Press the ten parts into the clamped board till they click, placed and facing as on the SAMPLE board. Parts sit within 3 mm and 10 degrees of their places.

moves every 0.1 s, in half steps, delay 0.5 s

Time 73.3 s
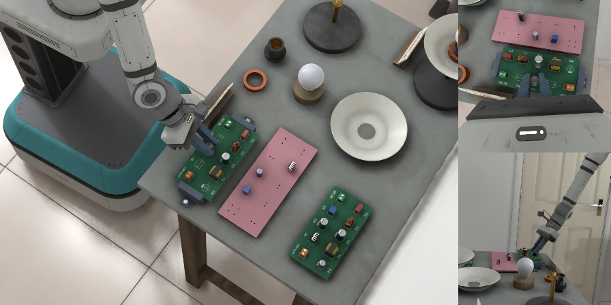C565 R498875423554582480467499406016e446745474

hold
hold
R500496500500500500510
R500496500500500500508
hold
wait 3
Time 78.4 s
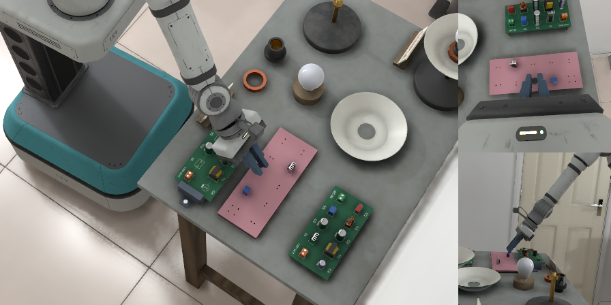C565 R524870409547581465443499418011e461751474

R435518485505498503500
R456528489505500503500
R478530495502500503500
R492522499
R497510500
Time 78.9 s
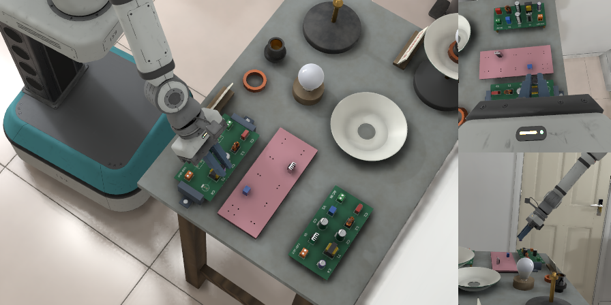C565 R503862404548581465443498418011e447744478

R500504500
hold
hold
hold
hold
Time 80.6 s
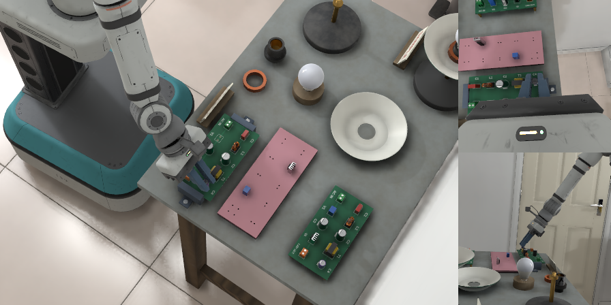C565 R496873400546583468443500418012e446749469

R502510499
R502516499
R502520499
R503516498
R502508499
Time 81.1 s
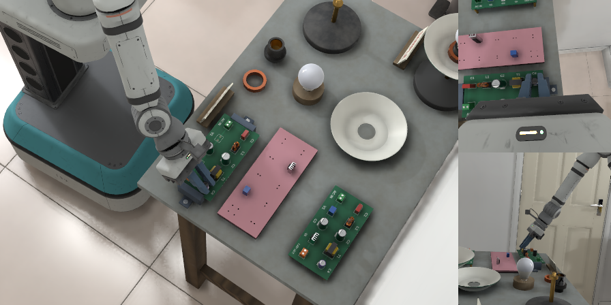C565 R496876400546583468443500418012e447751467

R499498498
R499496498
hold
hold
R499496498500500500510
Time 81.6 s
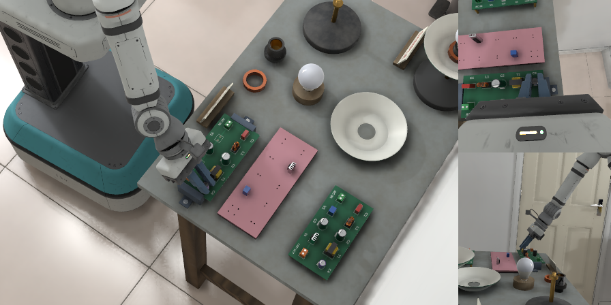C565 R496876401547582467444499417012e447751466

R499496498500502500508
hold
R500498503
R501496502
R500486500
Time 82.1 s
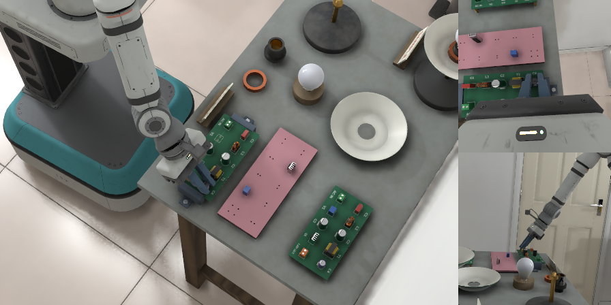C565 R496876401546583468444500417012e447751467

R500472500
R506450501499500498500
R517434499495500497508
R547440498495500497500
R578462499498500497500
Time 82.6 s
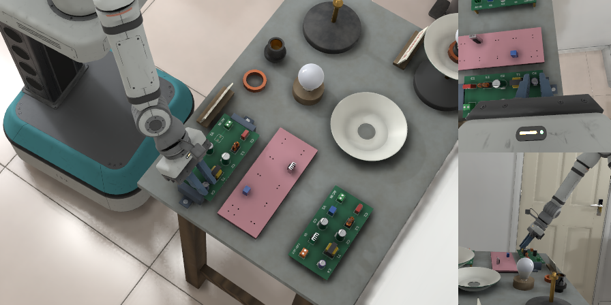C565 R496876400546583468443500418020e447750467

R590496497
R580524498502498499500
R551546500504498502500
R523552500505500503500
R506542501
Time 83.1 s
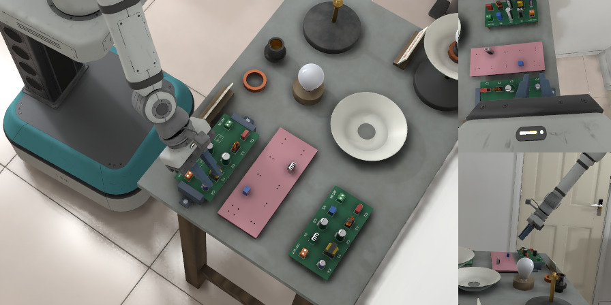C565 R501863400548581465443499418024e445745475

R500526500501500502500
hold
R500502500
hold
hold
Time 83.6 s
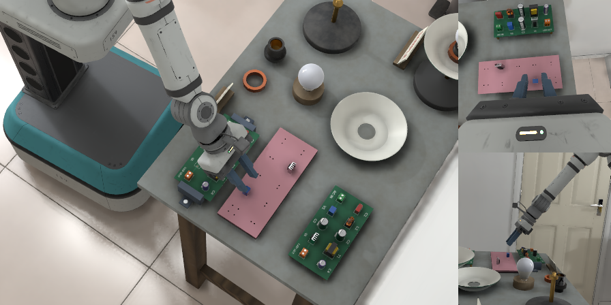C565 R518869400547582467443500418028e456752471

hold
R500516500
R500532497
R500538497
R500530500
R500516500
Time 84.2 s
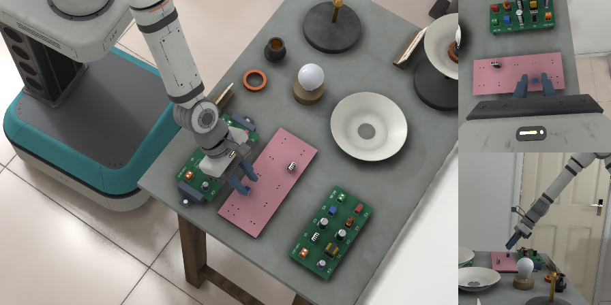C565 R518873400547582468443500418028e457753469

R500506500
hold
R498500501499500498472
R500498500
R500498500500500500500
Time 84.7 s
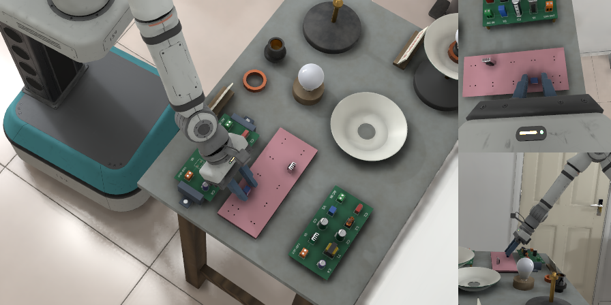C565 R518880400547583468443500418028e459757465

hold
hold
hold
hold
hold
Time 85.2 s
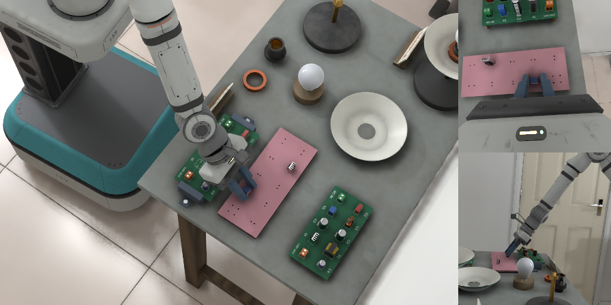C565 R518881400547582468443500418020e460758465

R500488500
R500472500
R497444502496502498500
R495424509491502495500
R485418532489502496500
R472430558492502499500
R459456581498502501500
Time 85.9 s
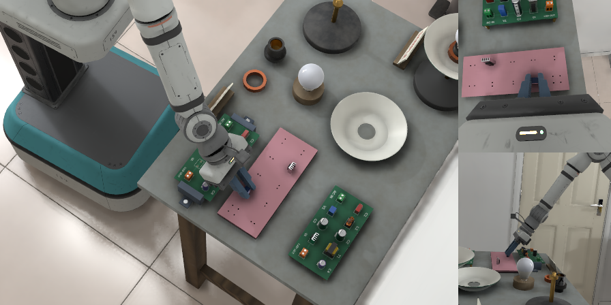C565 R518880400547582468443500418014e459757465

R454484593
R454510593505498503500
R459528586507498502500
R472546561507498502500
R485556532507498502500
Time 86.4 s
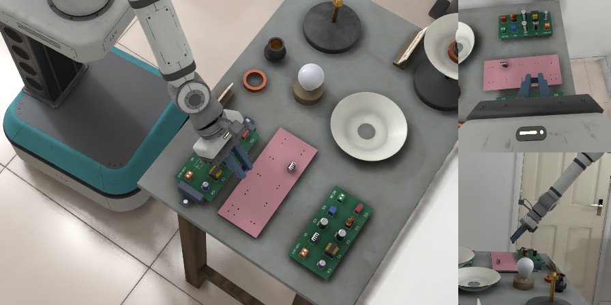C565 R515862406548579461442496419014e452745479

R496550514507498502500
R498532504
R498514501
hold
hold
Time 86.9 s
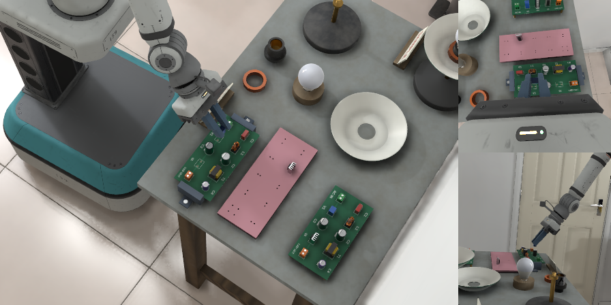C565 R504864428547581465442498418014e446739489

hold
hold
hold
hold
R500506500
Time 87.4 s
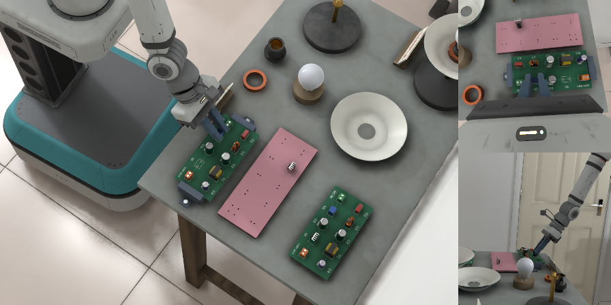C565 R503872430547582468443500418014e450742484

R500514500
R500518500
R498516501
hold
R500502500
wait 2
R502510499
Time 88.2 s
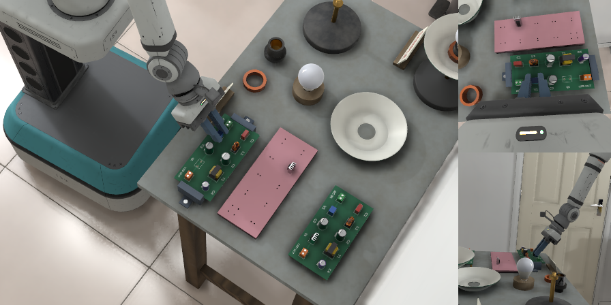C565 R503875430547582468443500418014e451743483

R502518499
R502518499
R503516498
R502506499
R500498500
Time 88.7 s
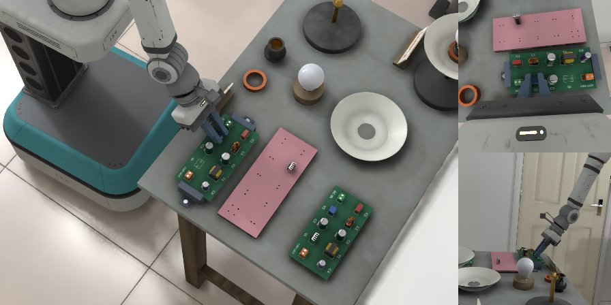C565 R503876430547582468443500418014e452744482

R499496498
hold
hold
R500494500500500500510
R500494500500500500508
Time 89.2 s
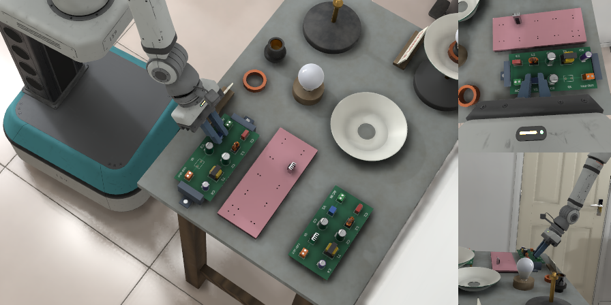C565 R503876430547582468443500418014e452744481

hold
hold
hold
R500490500
R500474500
R505454496496502498500
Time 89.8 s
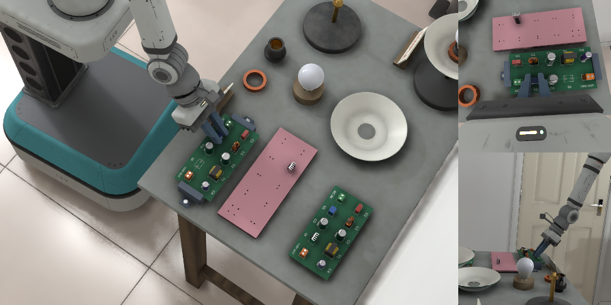C565 R503876430547582468443500418019e452744482

R517442492493504498500
R543444481492502496500
R570454470493500495509
R585474463495500494500
R591488461496500495500
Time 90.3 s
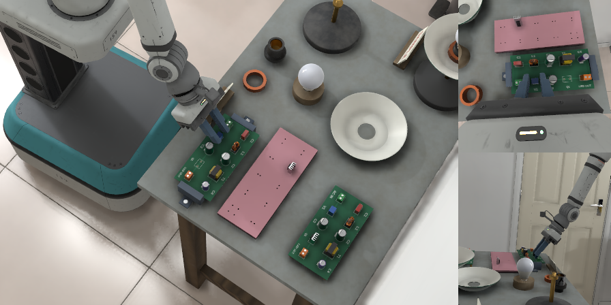C565 R503873430547582468443500418022e450742484

R593498459496500495500
R591504461497500492500
R582518465498498494500
R569530471499498496500
R545542482502498496500
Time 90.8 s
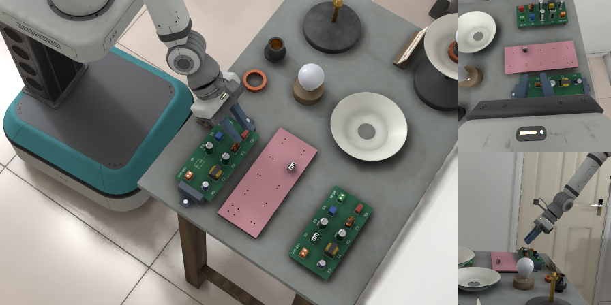C565 R517861424549578462442497419029e451740489

R521546491502498496500
R505536496502498499500
R500524497
hold
hold
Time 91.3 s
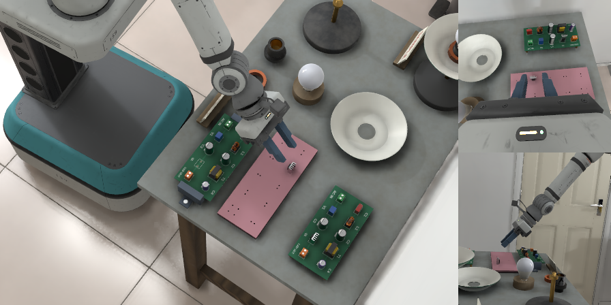C565 R540864415553576461442498418031e465750481

R498500501
hold
hold
hold
R501514502
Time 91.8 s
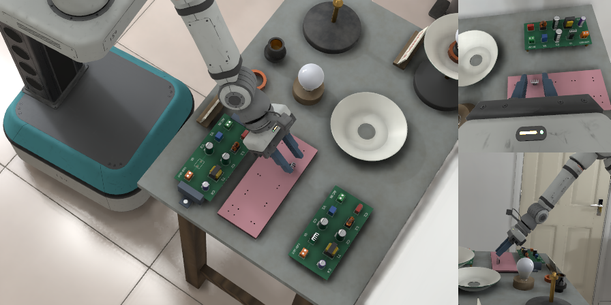C565 R543873413554576463443500418031e469756476

R500530503
R500536500
R499528498
R500516500
hold
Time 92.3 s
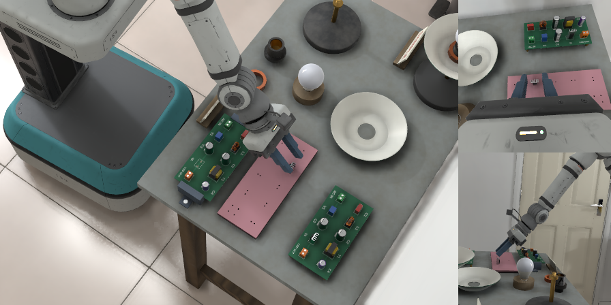C565 R542873413554575463443500418031e469756476

R498500501
R498500501500500500469
hold
R500500500
hold
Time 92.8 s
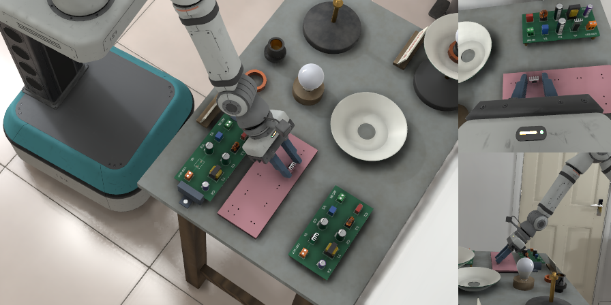C565 R543880414554575463443500418031e472759473

hold
hold
hold
hold
R500484500
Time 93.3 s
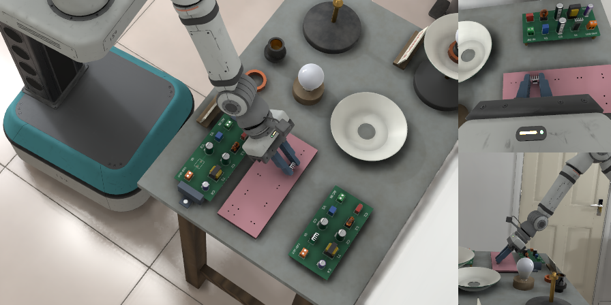C565 R542880414554575463443500418017e472760473

R497466500
R493440501497502500500
R482424499496502498500
R452424500494502499500
R422438501
R402462502498502501500
R392482502
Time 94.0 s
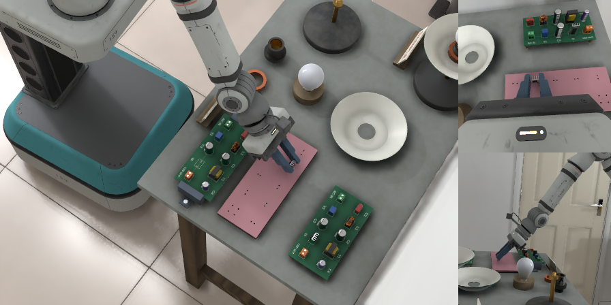C565 R542875413554575463443500418017e471758474

R389496502
R390504503
R394514505503500500500
R403526503503498500500
R432542501503498500500
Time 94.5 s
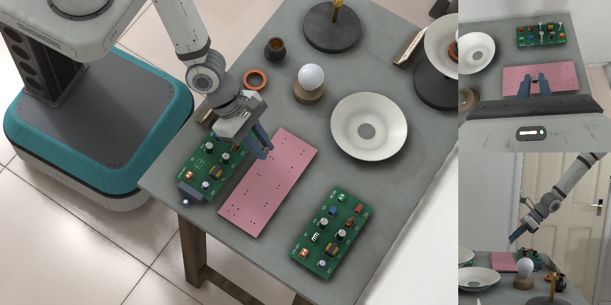C565 R524860414553574459442497419017e456745483

R462552500506498501500
R486546501
R494530499
R498514501
hold
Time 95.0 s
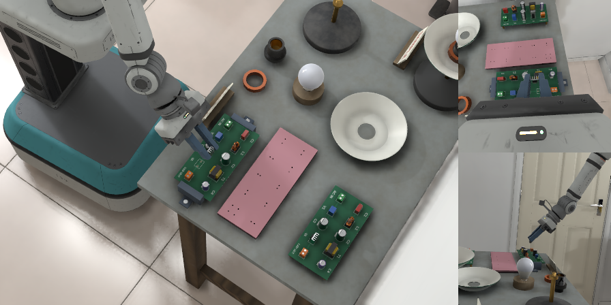C565 R496863415554574460442498418017e442740483

hold
hold
hold
hold
hold
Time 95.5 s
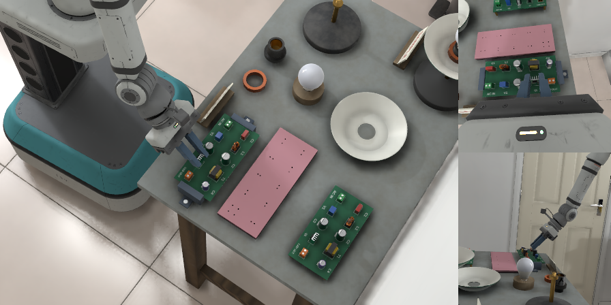C565 R492872415554575463443500418017e443744475

R498508501
R498516501
R497518500
R498514501
R498508501
hold
R500502500
hold
R500504500
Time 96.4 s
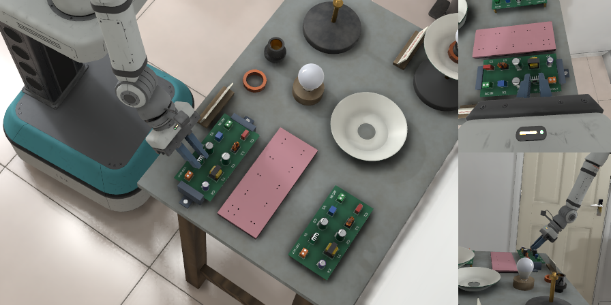C565 R492875415554575463443500418017e444746473

R502512499
R503522498
R505526496
R505522496
R503510498
R500498500
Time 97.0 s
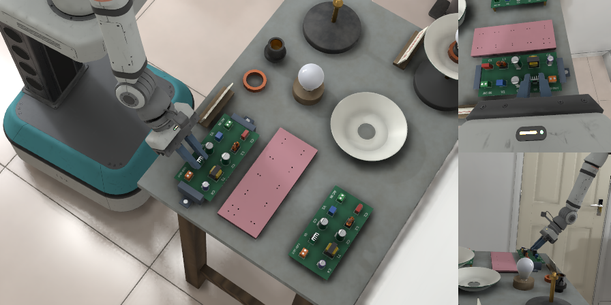C565 R492876415554575462443500418017e444746472

R500496500
hold
hold
R500496500500500500510
R500496500500500500508
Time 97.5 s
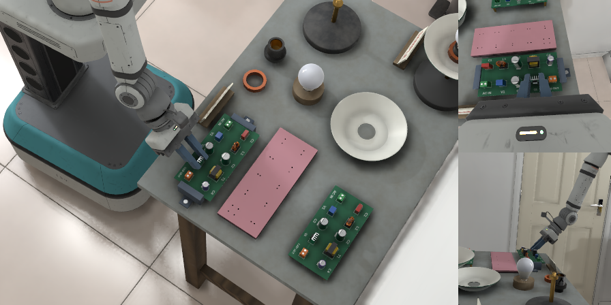C565 R492876415555575462443500418017e445747471

hold
hold
R500492500
R500476500
R497456502
R494440505
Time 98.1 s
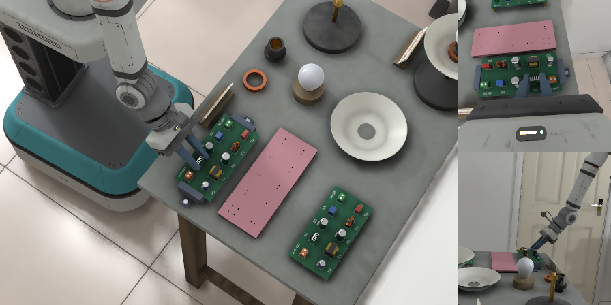C565 R492875415554575462443500418025e444746472

R487430510500500500525
R475424517
R467430523
R466446525
R474466518503500500500
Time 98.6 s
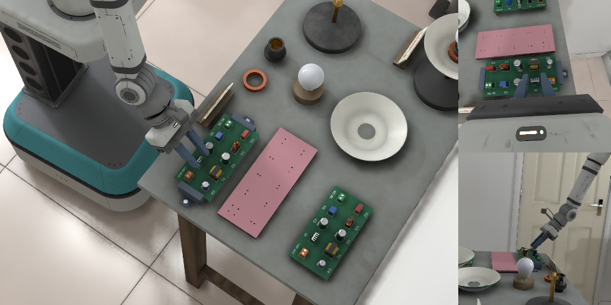C565 R492870415554575462443500418025e442743476

hold
R498498501
hold
hold
hold
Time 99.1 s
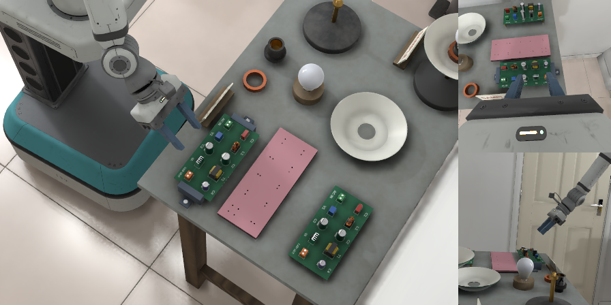C565 R486852420554575462443499418050e432734494

hold
hold
hold
hold
hold
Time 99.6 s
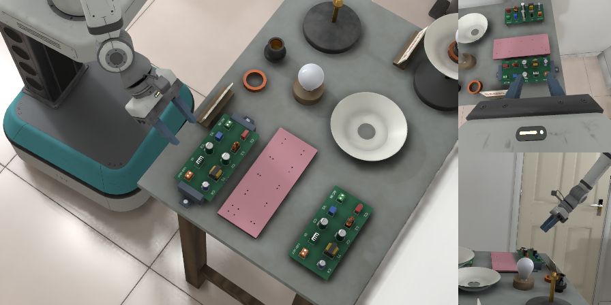C565 R484850421554576463443500418050e431733497

hold
hold
hold
hold
hold
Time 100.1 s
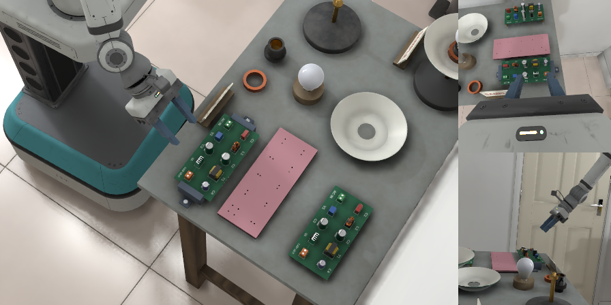C565 R484850421554576463443500418050e431733497

hold
hold
hold
hold
hold
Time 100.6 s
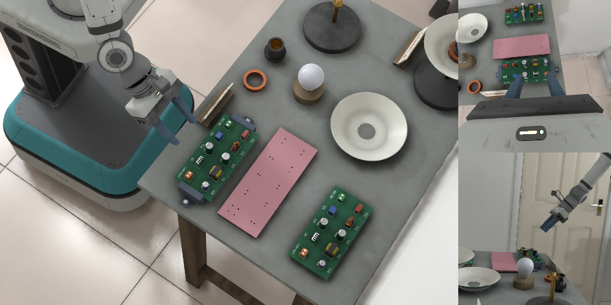C565 R484850421554576463443500418050e431733497

done
